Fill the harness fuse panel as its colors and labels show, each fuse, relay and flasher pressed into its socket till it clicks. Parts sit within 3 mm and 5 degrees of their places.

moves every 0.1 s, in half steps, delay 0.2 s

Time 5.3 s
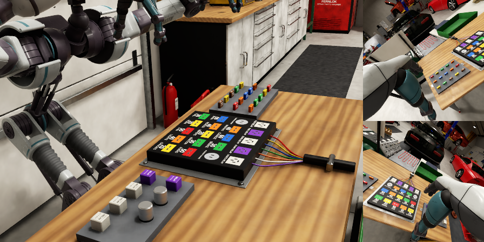C523 R468548512500600500584500446119t521486652i530630654m506630655e358545472 L532548639500600500416500555119t521514652i530370654m506370654e507556752

hold
B500498500
B501492500
B502485500
B503477500
B503471500
B504467500
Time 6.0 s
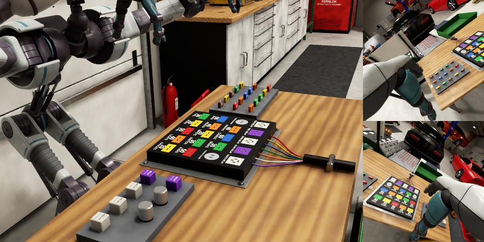C523 R467547510499600500584500446119t521486652i530630654m506630655e357545469 L531548637500600499416500555119t521514652i530370654m506370654e505556749

B504465500
B504465500
B504467500
B504471500
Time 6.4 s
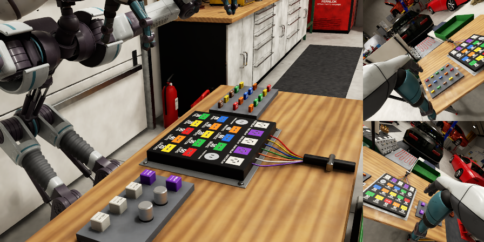C523 R461548498500600500584500446119t521486652i530630654m506630655e351545458 L525548625500600500416500555119t521514652i530370654m506370654e500556738

B503476500
B502483500
B501491500
hold
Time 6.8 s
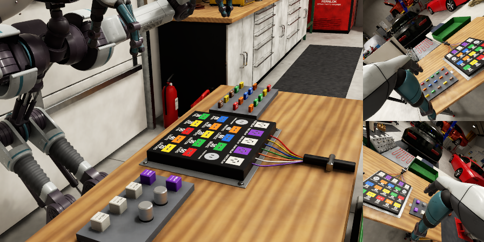C523 R455548486500600500584500446119t521486652i530630654m506630655e346545447 L519548614500600500416500555119t521514652i530370654m506370654e494556727

hold
hold
hold
hold
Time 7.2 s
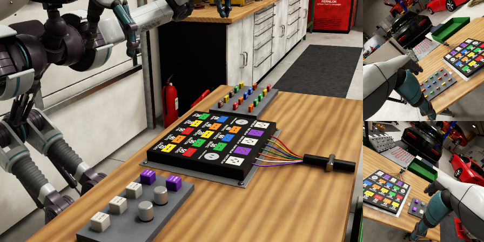C523 R454548485500600500584500446119t521486652i530630654m506630655e345545445 L519548612500600500416500555119t521514652i530370654m506370654e493556724

hold
Li501500500
Li502500500m501500500
Li503500500m502500500
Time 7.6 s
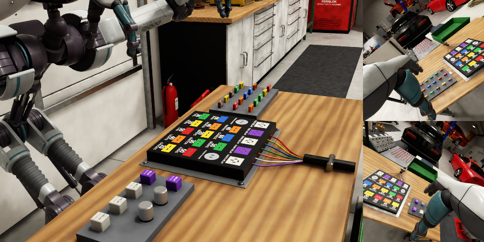C523 R454548484500600500584500446119t521486652i530630654m506630655e345545445 L519548612500600500416500555119t521514652i530370654m506370654e493556725

Lm503500500
hold
Li501500500
hold
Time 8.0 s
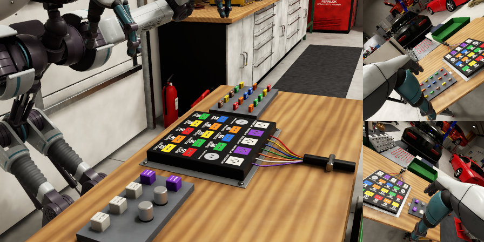C523 R455548485500600500584500446119t521486652i530630654m506630655e345545445 L519548612500600500416500555119t521514652i533371654m508370654e493556725

hold
hold
Ri501500500
Ri502500500m501500500
Ri503500500m502500500
Rm503500500
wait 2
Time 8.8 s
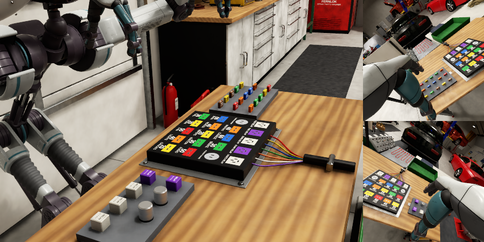C523 R455548485500600500584500446119t521486652i532629654m507630655e345545445 L519548612500600500416500555119t521514652i534371654m509370654e493556725

Ri501500500
hold
Rt500502501i501495501m500498500 Lt500498501i500505501m500502500
R500504497t500505501i500492501m500494500 L503504500t500495501i500508501m500506500
R502508493t500508501i500489501m500491500 L506508501t500492501i500511500m500509500
R503512490t500511501i500490500m500490500 L507512500t500489501i500510500m500510500
R505514486500498500500t500512501i500490500m500489500 L510514500500498500500t500488501i500510500m500511500
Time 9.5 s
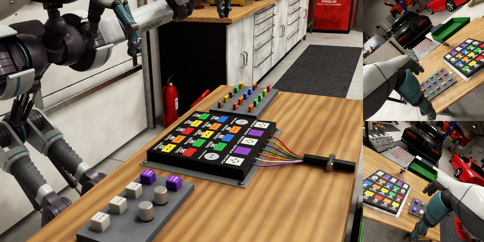C523 R455548484500600500584500446118t521488652i534624655m509628654e345545445 L519548612500600500416500555118t522512652i533376655m509372654e493556725

R504518482i500490500m500489500 L513518500i500510500m500511500
R505522479t500504499i500489500m500489500 L514522502499498498500i500511500m500511500
R505526476499498498500t500501498i500489500m500489500 L517526503499498498500t500499498i500511500m500511500
R508528474t500504499i500489500m500489500 L518530501499498498500t500496499i500511500m500511500
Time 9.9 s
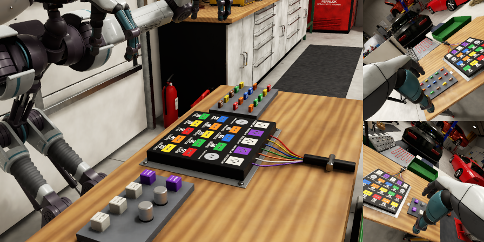C523 R455551482499600500584500447090t522502655i534611655m509615654e343547444 L521551612500600500416500554090t522498655i533389655m509385654e493557725

R507534470500496500500t500508500i500490500m500489500 L523534501t500492499i500511500m500511500
R509538466t500510500i500489500m500489500 L524538499499498498500t500490500i500511500m500511500
R509540461499498498500t500511500i500489500m500489500 L526540501499496498500t500489500i500511500m500512500
R510542460499498498500t500510500i500494500m500488500 L527544503t500489500i500512500m500512500
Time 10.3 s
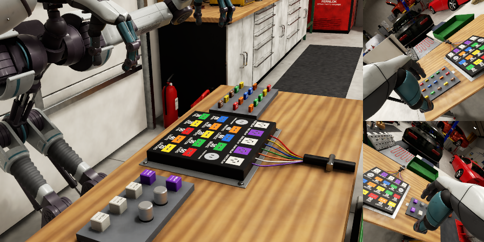C523 R457556477500600500585500448073t522506653i534598655m509601655e341551443 L525557612501600499415501553072t522494653i533402655m509399654e492560727

R511546457499496498500t500510500i500494500m500494500 L530548503499496498500t500489500i500512500m500512500
R513550453t500511500i500496500m500495500e475526496 L534552502t500489500i500512500m500511500
R513554453500496497500t500511500m500496500e477520499 L533556501499496498500t500489500i500505500m500511500
R511554454t500502500m500499500 L533556501t500489500i500504500m500505500
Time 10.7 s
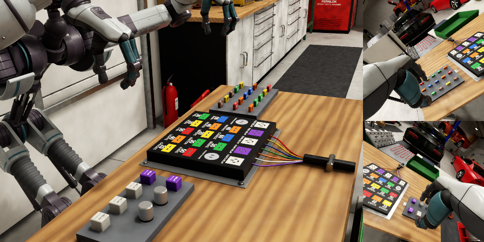C523 R459565469500600499586499450049t522518654i534588655m509588655e338557442 L530566613502600499414502551045t522481653i533417655m509413655e490563730

R511556457499496498500t501513497i499492498m500492498 L531558502500498497500t500489500m500504500
R512558459t500502500i500499500m500499500 L530558503500498497500t499489500
R512558459499498498500t500504500i500501500 L528560501499496498500t501488497i499507498m500508497
R510558460499498498500t500512498i500496499m500495499 L526562501499496498500t500499500i500501500m500501500
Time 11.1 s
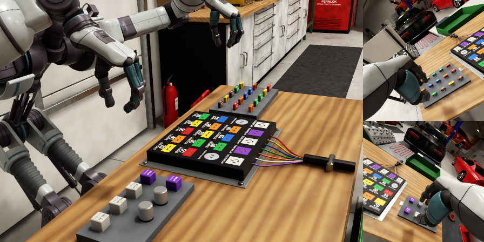C523 R461576460501600499588499452036t522527653i533583655m509585654e333561442 L537577613503600499413503549024t522468653i533424655m509423655e489567732

R508560464499496498500t499501500i500502500m500501500 L524562502t500499500i500499500
R508562467 L521562502499498498500t500493498i500502499m500502499
R507564470 L521562502t502476492i499511496m499510495
R507566472500498500500t500497501 L517562503499498498500t500500501i500498500m500498500
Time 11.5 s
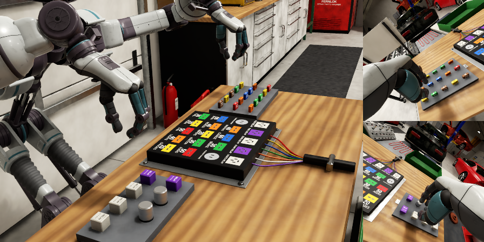C523 R464588452502600499589498454021t522538652i533580654m509580653e331567442 L543590613504600498412504547014t522461653i533426654m509426654e487570734

R506564478e483514500 L513560500499498498500t499508503
R504560482499498498500 L507554500
R503550490 L504542499
R501542494 L503534500
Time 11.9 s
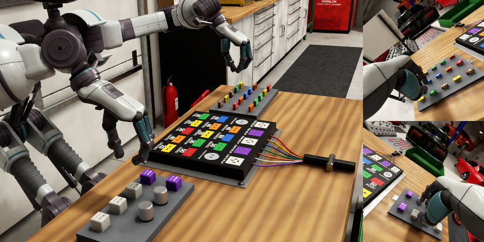C523 R465601446501600499589498455032t521532653i533584654m509584654e329571442 L546602613504600498411505546007t522454652i533427653m508427653e485573736

R500532497 L503524500
R499522498 L501518502
R498514501 L500510500
R500510500 L500508500
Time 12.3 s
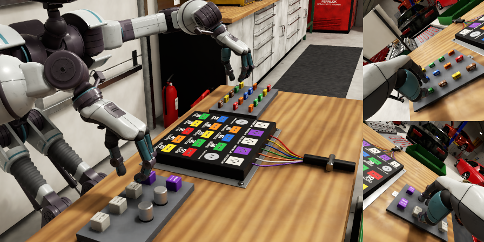C523 R466610444502600499589497455032t521532653i533584654m509584654e327573442 L547610613504600498411505546015t521460653i533424654m509424654e485574736

R500506500
R500504500 L501504502
hold
hold
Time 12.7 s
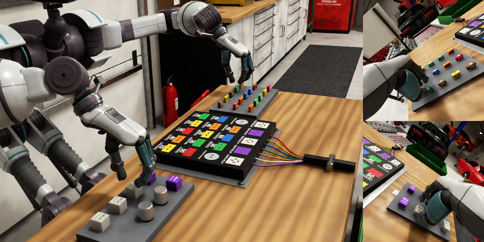C523 R466612444502600499589497455032t521532653i533584654m509584654e327574442 L547611613505600498411505546015t521460653i533424654m509424654e485574736

hold
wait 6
L499514498
L498530497
L499536498
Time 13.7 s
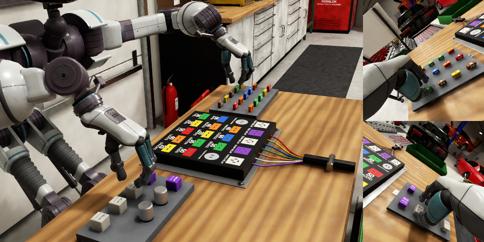C523 R465612444502600499589497455032t521532653i533584654m509584654e327574442 L547612613505600498411505546015t521460653i533424654m509424654e484574737

L500530500t500497500m500501501
L500518500t500494500i500503501m500504501
L497510500t500494500
Lt500495500i500504500m500506500
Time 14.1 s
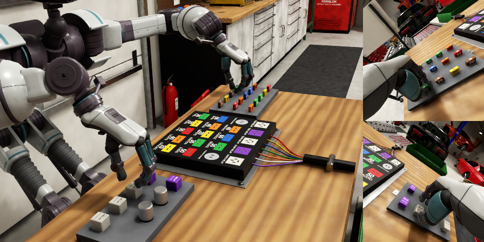C523 R466612444502600499589497455032t521532653i533584654m509584654e327574442 L547618613505600498411505546014t521459653i533424654m509424655e484575737

L500498500t500495500i500506500m500506500
L500482500t500499499i500502499m500501499e503490498
L499460496t501493498i500504499m500503498
L490436480t502486495i499505497m500505496
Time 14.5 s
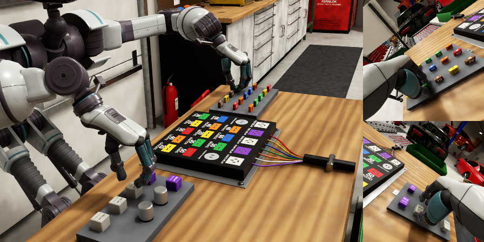C523 R465612444502600499589497455032t521532653i533584654m509584654e327574442 L547619613505600498411505546006t521455654i534428655m509429656e484575737

L479428458t502482494i499507497m500508496
L465440429i499508497e554478445
L454464407502498499500
R502502499 L445484396
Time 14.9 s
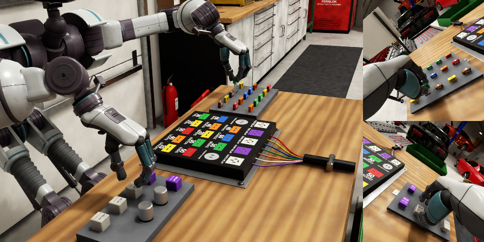C523 R465612445502600499589497455032t521532653i533584654m509584654e327574442 L544606608505600497411505546004t522453653i534428654m509429654e487573734

L446496393
R500500500 L447500395e564484405
L445502396e559478402
L444500394
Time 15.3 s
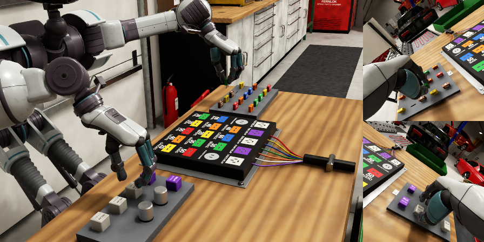C523 R466612444502600499589497455032t521532653i533584654m509584654e327574442 L533603587505600498411506545004t522453653i534429654m510429654e500569718

L446500393
L446502393e548484383
L448502396e539480381
L451508407e531486390
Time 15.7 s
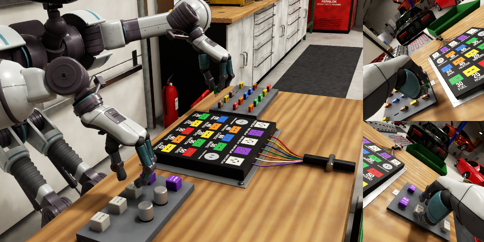C523 R466612444502600499589497455032t521532653i533584654m509584654e327574442 L522603565505600498411505545004t522453653i534429654m510429654e512566696

L458516419e524500405
L471524447e514506435
L485524474
L497518492
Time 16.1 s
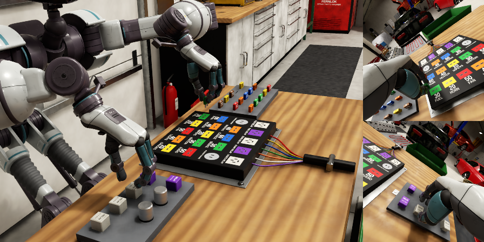C523 R466612444502600499589497455032t521532653i533584654m509584654e327574442 L512605547505600498411505545004t522453653i534429654m510429654e519563674

L500512500
hold
hold
hold
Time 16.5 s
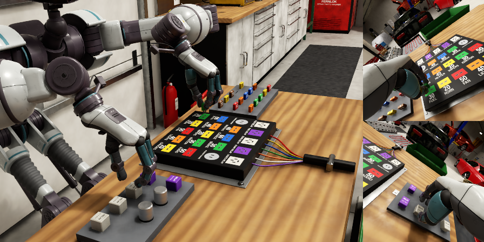C523 R466612444502600499589497455032t521532653i533584654m509584654e327574442 L512609545505600498411505545004t522453653i534429654m510429654e520565670

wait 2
R502514499 L497506500
R503528498 L496512498500502500500
R503536498 L498516497
R502528499t500503500i500499500m500499500 L499514498t503483494
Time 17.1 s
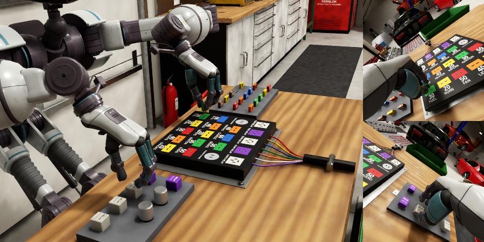C523 R466613444502600499589497455032t521532653i533584654m509584654e327575442 L511609545505600498411505545004t522453653i534429654m510429654e520565670

R498518501t500506500i500496500m500496500 L500512500
Rt500506500 L498510501
R500502500t500505500i500495500m500496500 L500508500
Rt500503499i500499500m500499500
